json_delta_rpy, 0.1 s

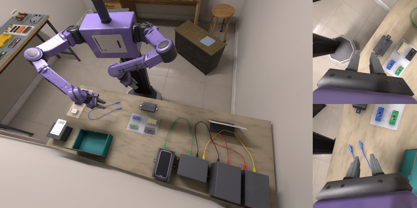R 472 -63 979, -12 40 -91, 96 28 0, 32. L 320 155 1015, -10 37 -92, 96 26 0, 32. Base. Camera 874 449 1851, -44 -14 -89, -9 99 -10

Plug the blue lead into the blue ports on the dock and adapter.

{"right": {"position": {"x": -4.0, "y": 7.2, "z": -17.0}, "rotation": {"roll": -0.2, "pitch": 0.3, "yaw": 1.7}}, "left": {"position": {"x": 4.6, "y": -0.3, "z": -4.2}, "rotation": {"roll": 0.5, "pitch": 0.0, "yaw": 2.3}}}
